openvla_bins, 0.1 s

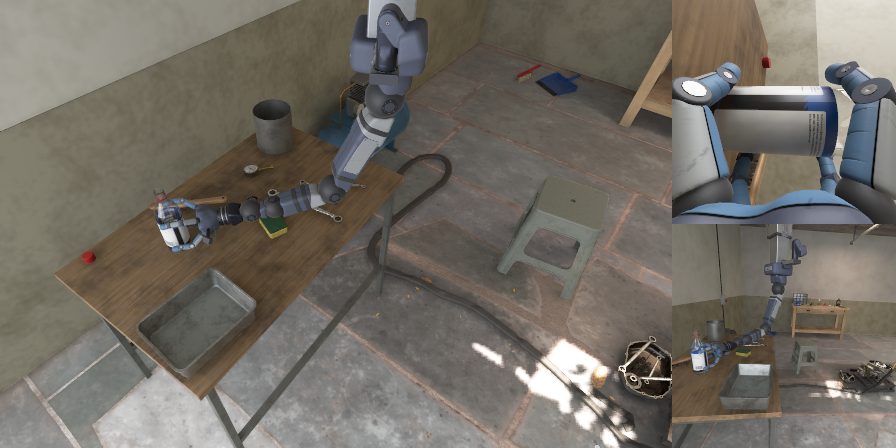R -515 8 1381, -98 20 -6, -20 -98 -1, 124, tips 0 -70 147, 69 -1 147, 0 69 146, -69 2 146. Base. Camera 1892, 0 -68 -73

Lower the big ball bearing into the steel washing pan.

128 128 128 128 128 128 211 128 129 128 128 128 128 128 128 128 128 128 128 128 128 128
